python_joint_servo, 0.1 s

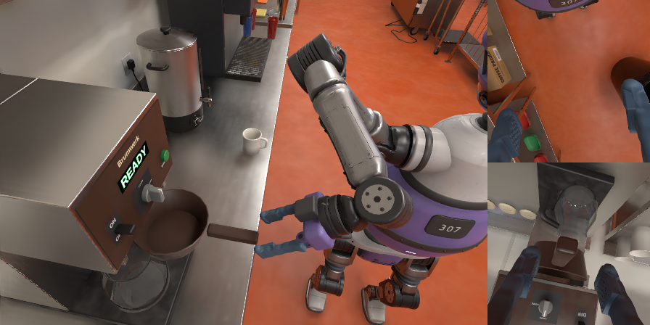R joints -14 139 17 105 -89 98 -65, 425 -521 374, 0 -77 -64, 100 0 0, 57. L joints 154 2 -101 72 -27 103 -109, 306 -39 501, 0 0 -100, 0 100 0, 100. Torso joints 290. Camera 701 -527 831, -70 -11 -71, -18 98 3
right.servo_j([-0.240, 2.433, 0.291, 1.833, -1.562, 1.707, -1.127])
right.gripper.move(0.057)
left.servo_j([2.687, 0.031, -1.766, 1.258, -0.463, 1.792, -1.897])
left.gripper.move(0.100)
torso.move(0.290)

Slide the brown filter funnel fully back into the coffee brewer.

right.servo_j([-0.236, 2.402, 0.256, 1.848, -1.598, 1.683, -1.122])
right.gripper.move(0.051)
left.servo_j([2.687, 0.029, -1.767, 1.256, -0.463, 1.792, -1.897])
